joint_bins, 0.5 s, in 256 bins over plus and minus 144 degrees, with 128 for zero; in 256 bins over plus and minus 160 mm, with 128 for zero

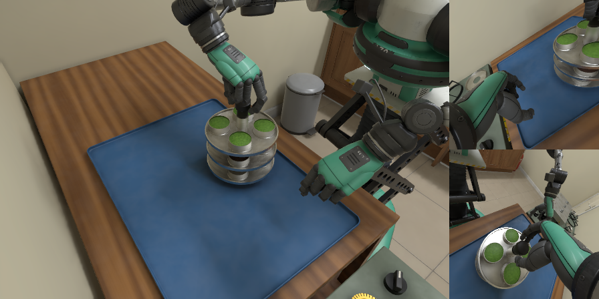R joints 97 17 -73 59 117 -95 -73, 532 -11 1026, -2 0 -100, -50 86 1, 40, tips 15 19 124, 24 74 125, 7 74 125, -10 40 65, -22 39 59. L joints 125 76 -123 129 65 -50 67, 471 202 935, -1 -25 -97, -100 0 1, 31, tips 15 -15 124, 15 -79 125, 6 -43 74, -9 -40 66, -21 -39 60. Torso joints 228. Camera 814 461 1410, -32 -64 -69, -89 45 -1

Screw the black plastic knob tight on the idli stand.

127 137 127 143 124 143 152 39 129 138 126 128 125 128 127 125 127 128 128 126 129 128 126 128 128 128 128 128 128 128 84 128 128 128 128 128 128 128 128 128 128 128 128 128 128 128 128
